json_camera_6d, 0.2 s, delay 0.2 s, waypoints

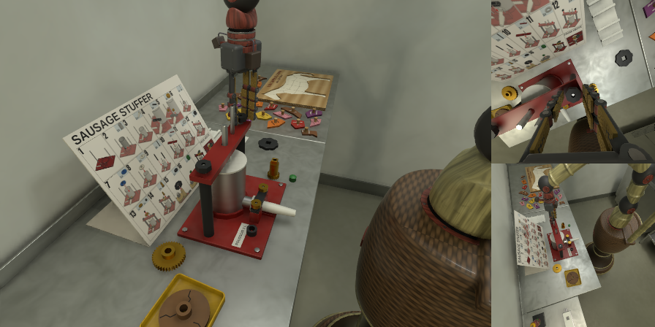R -11 -130 754, -1 82 57, 67 -42 61, 41. Camera 560, 2 -81 -58
{"arm": {"position": [-0.011, -0.130, 0.754], "rotation": [-0.740, -0.390, 0.548, 0.672, -0.419, 0.610], "gripper": 0.041}}

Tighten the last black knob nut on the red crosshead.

{"arm": {"position": [-0.012, -0.130, 0.755], "rotation": [-0.737, -0.393, 0.550, 0.676, -0.416, 0.608], "gripper": 0.022}}
